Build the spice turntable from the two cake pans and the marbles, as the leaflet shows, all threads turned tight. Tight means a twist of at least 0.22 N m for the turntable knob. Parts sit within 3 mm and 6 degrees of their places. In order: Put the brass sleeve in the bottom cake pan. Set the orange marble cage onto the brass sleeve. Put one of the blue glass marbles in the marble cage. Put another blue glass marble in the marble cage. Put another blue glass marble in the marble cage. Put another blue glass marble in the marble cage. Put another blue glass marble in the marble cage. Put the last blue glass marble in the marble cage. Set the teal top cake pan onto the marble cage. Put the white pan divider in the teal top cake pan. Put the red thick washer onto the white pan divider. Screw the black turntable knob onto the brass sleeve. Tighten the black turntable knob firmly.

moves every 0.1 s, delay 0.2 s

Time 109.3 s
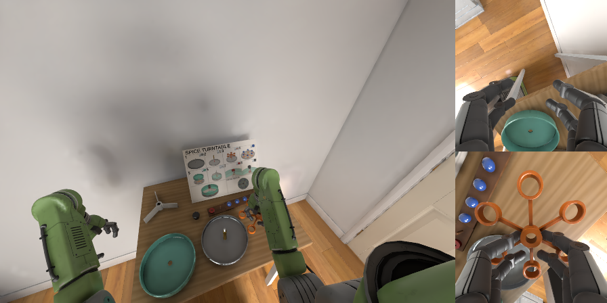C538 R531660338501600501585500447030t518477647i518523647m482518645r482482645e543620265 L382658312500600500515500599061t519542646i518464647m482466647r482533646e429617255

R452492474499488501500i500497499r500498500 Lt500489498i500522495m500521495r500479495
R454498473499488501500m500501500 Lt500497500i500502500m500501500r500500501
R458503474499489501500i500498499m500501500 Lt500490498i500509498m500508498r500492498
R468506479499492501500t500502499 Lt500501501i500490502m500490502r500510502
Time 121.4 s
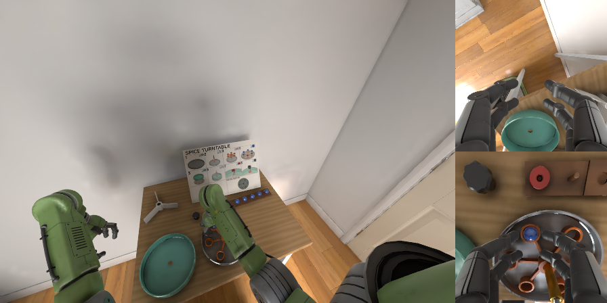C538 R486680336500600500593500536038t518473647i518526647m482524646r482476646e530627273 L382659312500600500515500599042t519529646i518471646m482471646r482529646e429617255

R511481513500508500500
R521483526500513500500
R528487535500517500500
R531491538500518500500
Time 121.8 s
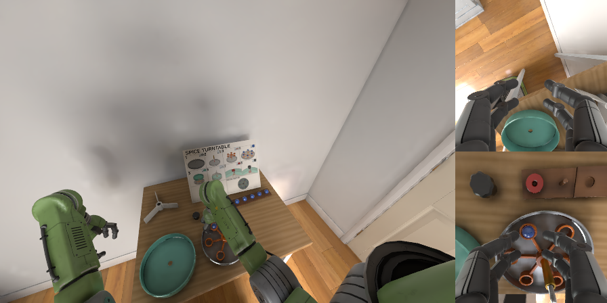C538 R488675338500600500595500532037t518474647i518527647m482526647r482474647e530625275 L382659312500600500515500599042t519529646i518471646m482471646r482529646e430617255

R532494538500519500500
R532496537500519500500
R531497536501518500500
R528498533501516500500
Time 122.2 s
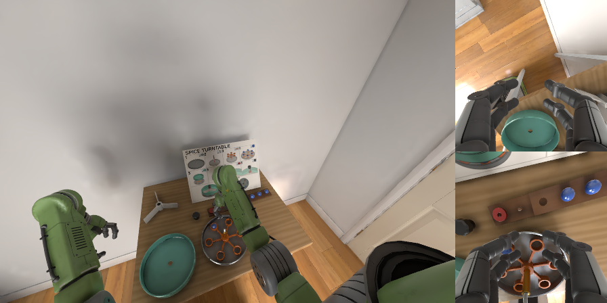C538 R500671354500600499600500506037t518474647i518527647m482527647r482474647e531622284 L382659312500600500515500599042t519529646i518471646m482471646r482529646e429617255

R522499525501512500500
R515499517501508500500
R508499508501504499500
hold
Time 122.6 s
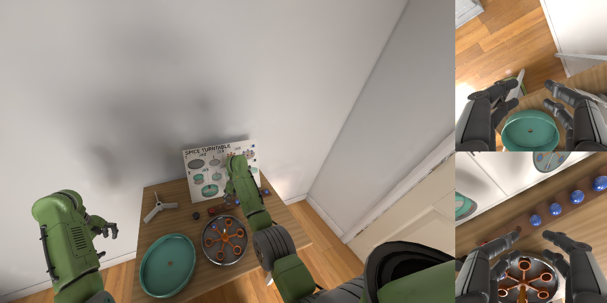C538 R511670367499600499599501483037t518474647i518527647m482527647r482474647e533620294 L382659312500600500515500599042t519529646i518471646m482471646r482529646e429617255

hold
R500499498500500500500
hold
hold
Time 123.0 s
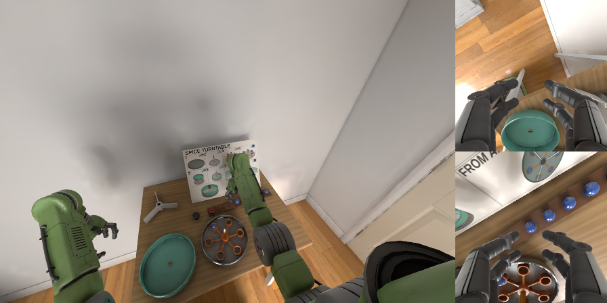C538 R513670370500600500598500480037t518474647i518527647m482527647r482474647e534619296 L382659312500600500515500599042t519529646i518471646m482471646r482529646e429617255

hold
R501507499
R501516498
R501523498
R500524498501500501500t500503500i500497500m500497500r500503500
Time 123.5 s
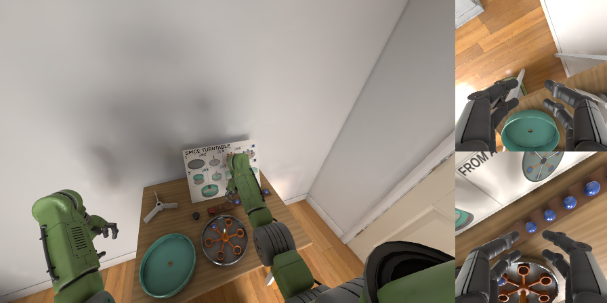C538 R513671369500600500598500480037t518474647i518527647m482527647r482474647e533619296 L382659312500600500515500599042t519529646i518471646m482471646r482529646e429617255

R500519499t500505500i500494500m500494500r500505500
R501512499t500505500r500505500
R501505499t500505500i500494500m500494500r500505500
Rt500503499i500495499m500495499r500505499
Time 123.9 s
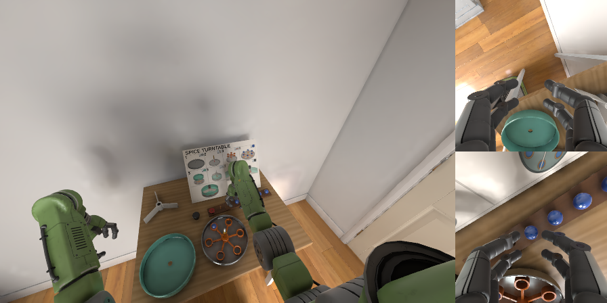C538 R513681369500600500598500480032t518476647i518524647m482524647r482476647e534624295 L382659312500600500515500599042t519529646i518471646m482471646r482529646e429617255

Rt500512496i500483494m500483494r500517494
Rt500503499i500496499m500496499r500504499
R501498499t500508497i500488496m500491497r500509497
R501492499t500514495i500481492m500489495r500511495
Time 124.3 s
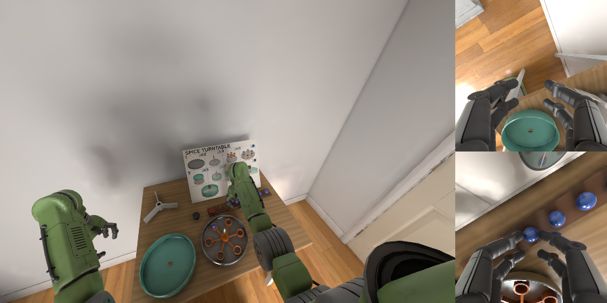C538 R513682369500600500598500480021t518481646i518518646m482515645r482485645e534624294 L382659312500600500515500599042t519529646i518471646m482471646r482529646e429617255

R500485496500501500500t500512496i500482493m500490496r500510496
R496479485500502500500t500511497i500485495m500496499r500504499
R492478473500503500500t500508498i500488496m500500501r500500501
R487479462500504500500t500506498i500491497m500503501r500497501
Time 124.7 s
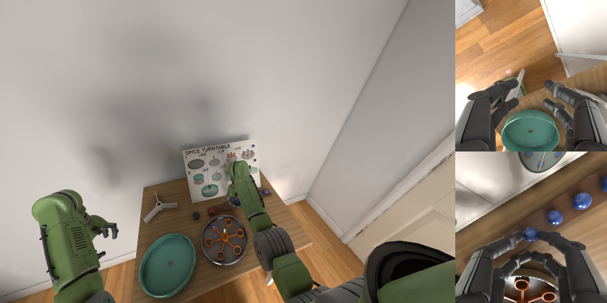C538 R513679369500600501598501479020t518482646i518518646m482506642r482494642e534624294 L382659312500600500515500599042t519529646i518471646m482471646r482529646e429617255

R482484455499505500500t500505499i500493498m500504502r500495502
R480494455499505500500t500504499i500495499m500505502r500494502
R481502459499505500500t500503499i500496499m500505502r500494502
R485506468499504500500i500497499m500505501
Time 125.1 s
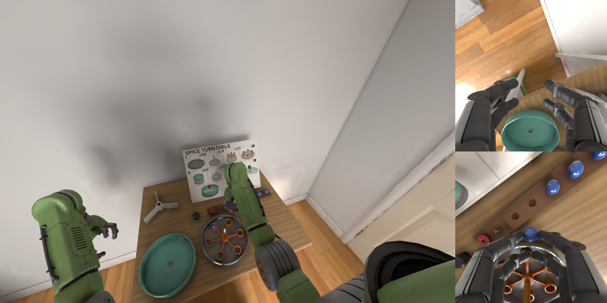C538 R508671355500600501596501474021t518482647i518518646m482509644r482491643e534624283 L382659312500600500515500599042t519529646i518471646m482471646r482529646e429617255

R491507479t500502499m500504501r500497501
R496504490499501500500i500497499r500497501
Rm500502501
R501500499m500501500r500499500
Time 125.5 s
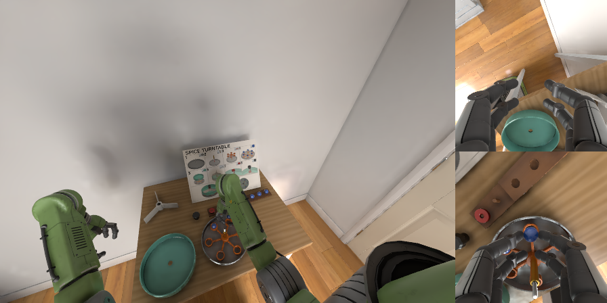C538 R501673342500600501595500468022t518481647i518519647m482514645r482486645e535627274 L382659312500600500515500599042t519529646i518471646m482471646r482529646e429617255

R501500499t500503499i500495499m500499500r500501500
Rt500504499m500498499r500502499
Ri500494498m500497499r500503499
hold
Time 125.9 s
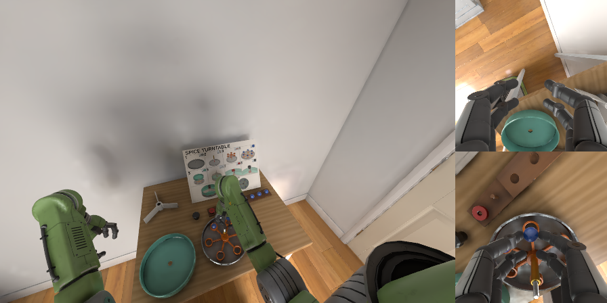C538 R501673341500600500595500468022t518481647i518519647m482516646r482484646e534628273 L382659312500600500515500599042t519529646i518471646m482471646r482529646e429617255

Ri500495498m500499500r500501500
Rt500503499i500496499m500501500r500499500
Ri500497499m500502501r500498501
R501500499t500502499m500503501
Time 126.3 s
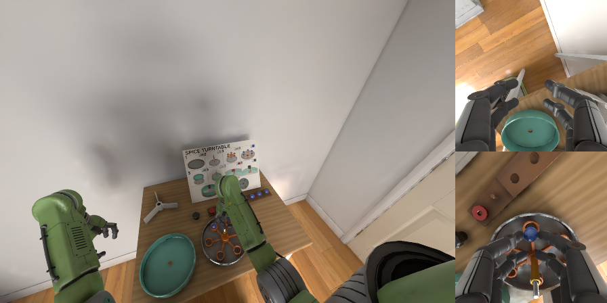C538 R501673341500600500595500468021t518481647i518519647m482513645r482486645e534628273 L382659312500600500515500599042t519529646i518471646m482471646r482529646e429617255

R501507499r500498501
R501514498i500498499m500501500
R501517498t500501500i500499500m500499500r500500499
R500514499t500499500i500501500
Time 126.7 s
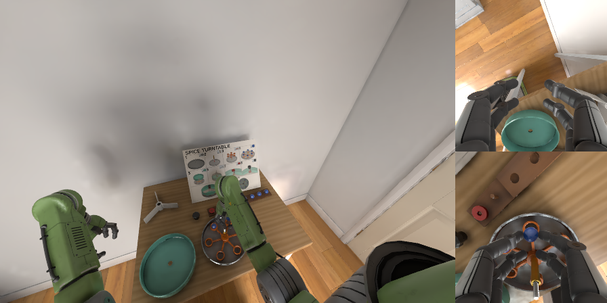C538 R501675341500600500595500468022t518481647i518519647m482516646r482484646e535629273 L382659312500600500515500599042t519529646i518471646m482471646r482529646e429617255

R500508499i500501500m500501500r500499500
Rt500498500i500502500m500502500r500498500
Rt500497500i500503500m500503500r500497501
Rt500494500i500506500m500507500r500493500
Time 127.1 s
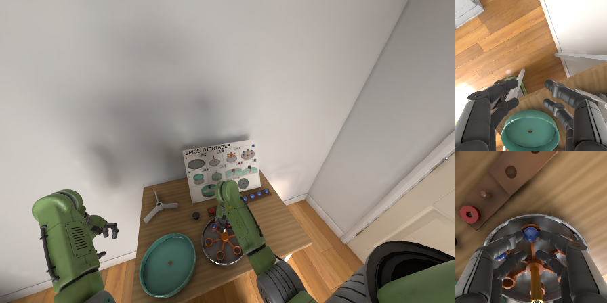C538 R501680341500600500595500468024t518480647i518520647m482515646r482485645e535631273 L382659312500600500515500599042t519529646i518471646m482471646r482529646e429617255

Ri500508500m500509500r500492501
Ri500504500r500493501
Rr500495501
R501496499
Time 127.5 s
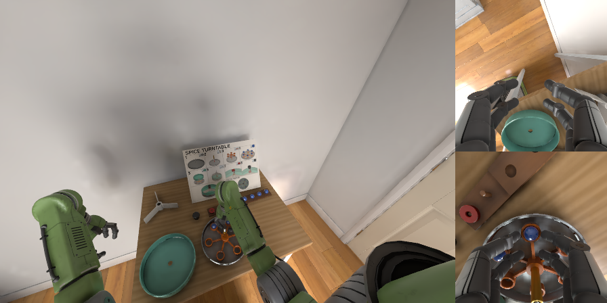C538 R501680340500600500595500468035t518475647i518525647m482521646r482478646e535631273 L382659312500600500515500599042t519529646i518471646m482471646r482529646e429617255

R501489499m500501501
R504484504
R512482516500501500500
R520484527
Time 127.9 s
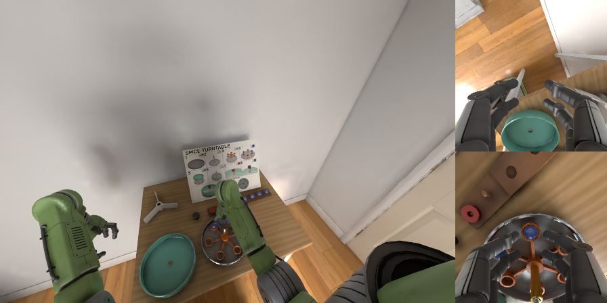C538 R501678340500600500595500468037t518474647i518527647m482526646r482474647e535630273 L382659312500600500515500599042t519529646i518471646m482471646r482529646e429617255

R525488535500502500500
R527492539
R528494540500502500500
R528495538501502500500
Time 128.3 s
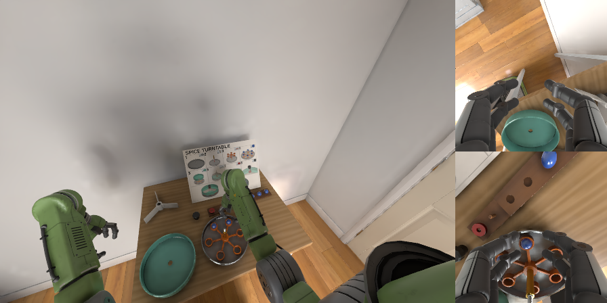C538 R508672351500600500594500466037t518474647i518527647m482526647r482474647e535626280 L382659312500600500515500599042t519529646i518471646m482471646r482529646e429617255

R526496536501502500500
R521497530
R516498522501501500500
R510499513
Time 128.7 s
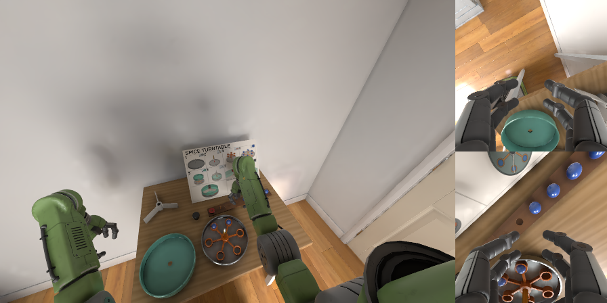C538 R519671367500600499593500464037t518474647i518527647m482526647r482474647e536621293 L382659312500600500515500599042t519529646i518471646m482471646r482529646e429617255

R504499505
hold
hold
hold
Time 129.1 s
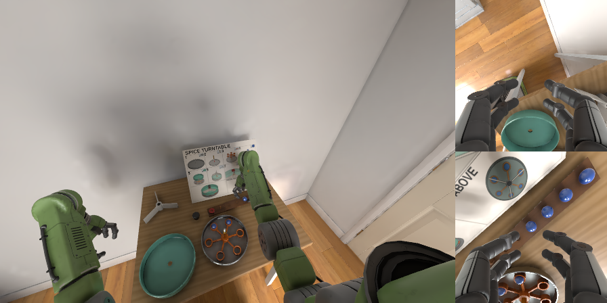C538 R523670374499600500593500463037t518474647i518527647m482526647r482474647e537619298 L382659312500600500515500599042t519529646i518471646m482471646r482529646e429617254

hold
hold
hold
R501507499
R501516499
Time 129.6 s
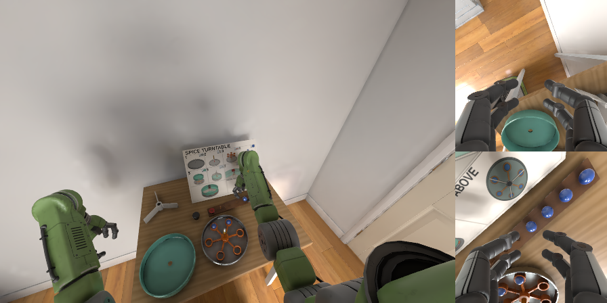C538 R523670374500600500593500463037t518474647i518527647m482526647r482474647e537619298 L382659312500600500515500599042t519529646i518471646m482471646r482529646e429617255

R501523499
R501524499t500503500i500497500m500496500r500503500
R501519499t500505500i500495500m500494500r500505500
R501512499t500505500i500495500m500494500r500505500
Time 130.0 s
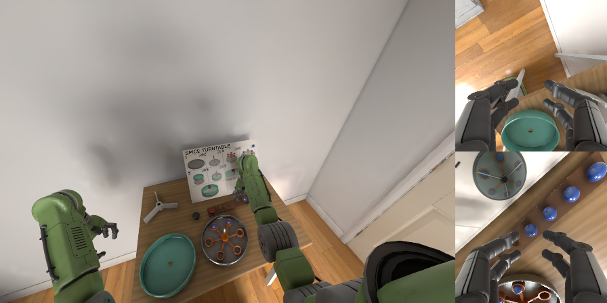C538 R523678374500600500593500463037t518474647i518527647m482526647r482474647e537622298 L382659312500600500515500599042t519529646i518471646m482471646r482529646e429617255

R501505499t500505500i500495500m500495500r500505500
Rt500504500i500495500r500505500
Rt500507498i500490497m500490497r500510497
Rt500514494i500480492m500480491r500520492
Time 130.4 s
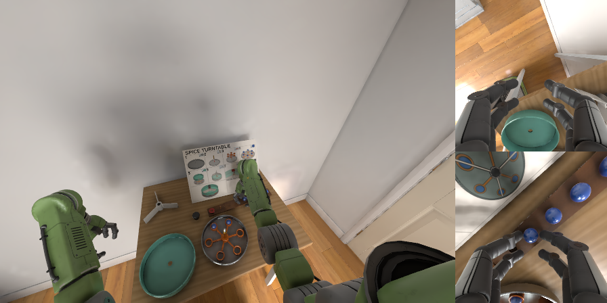C538 R524682374500600500593500463025t518480647i518521647m482519647r482480647e537624298 L382659312500600500515500599042t519529646i518471646m482471646r482529646e429617255

R500498499500501499500t500507497i500490496m500490496r500509496
R500492498t500505498i500492497m500498499r500501499
R500484495500503500500t500504499i500493498m500504502r500496502
R498480483500510501500i500494498
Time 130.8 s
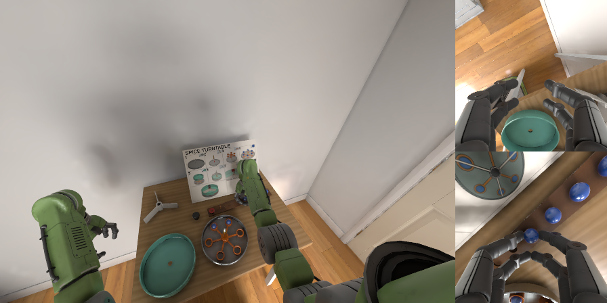C538 R524682374500600500593500462020t518482646i518519646m482507642r482492642e537624298 L382659312500600500515500599042t519529646i518471646m482471646r482529646e429617255

R496481472500516500500t500505498i500493498m500501501
R494484464500519500500
R492487462500520500500i500494498m500501500r500499500
R491490461499520500500t500504499
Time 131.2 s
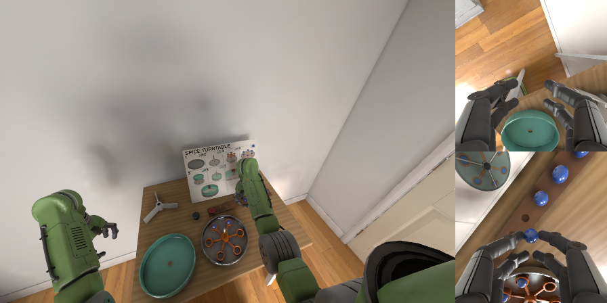C538 R522674366500600501585500448021t518482646i518519646m482510644r482489644e538624292 L382659312500600500515500599042t519529646i518471646m482471646r482529646e429617254

R490493461499520500500
R489496461499520500500t500506499i500492498m500499500r500501500
R487499461499520500500t500506498m500498500
R487503461499520500500t500507498i500491498m500497500r500503500
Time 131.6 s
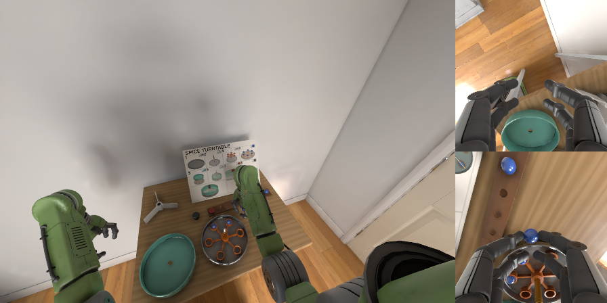C538 R517670348500600501564501423021t518482646i518519646m482510644r482489644e538628276 L382659312500600500515500599042t519529646i518471646m482471646r482529646e429617255

R488506462499519500500t500505498i500492498m500499500r500501500
R491507469499516500500t500504499i500494498m500502501r500498501
R494507477499512500500t500503499i500496498m500504501r500496501
R497504488t500502500i500497499m500505502r500495502
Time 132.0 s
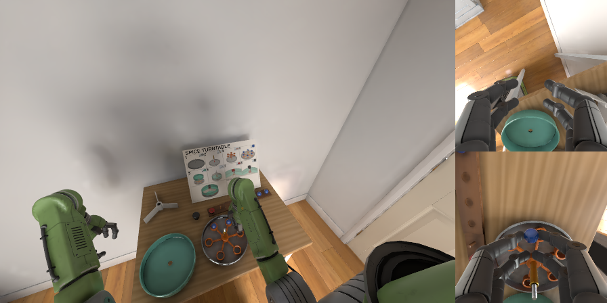C538 R513672335500600501544501410021t518482646i518519647m482508644r482491644e540631267 L382659312500600500515500599042t519529646i518471646m482471646r482529646e429617255

R499502495r500496501
Rt500502500i500498500m500503501r500497501
Rm500502501r500498501
Rt500501499r500498500
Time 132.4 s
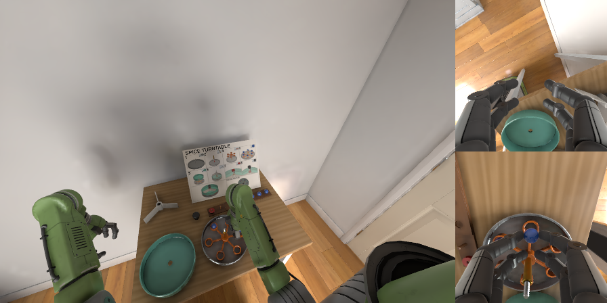C538 R511673330501600500537500407022t518482647i518520647m482513646r482485646e540633263 L382659312500600500515500599042t519529646i518471646m482471646r482529646e429617255

Rm500502500r500498500
Ri500498499
Rm500501500
Rt500504499i500494498m500497499r500503499
